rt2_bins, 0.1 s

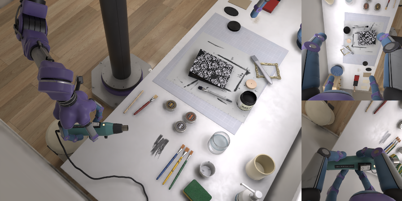R 634 -529 199, 18 5 -98, 98 7 19, 52, tips 0 -36 177, 36 -4 176, -6 35 176, -35 6 176. L 792 198 468, 4 -1 -100, -43 -90 -1, 195, tips 0 110 179, 110 0 179, 0 -110 179, -110 0 179. Camera 1039 -593 1059, -36 32 -88, 62 78 3

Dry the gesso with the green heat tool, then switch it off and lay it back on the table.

0 131 134 144 134 126 115 207 128 128 128 128 128 128 128 128 128 128 128 128 128 128 128 128 128 128 0 128 128 128 128 128 128 128 128 128 128 128 128
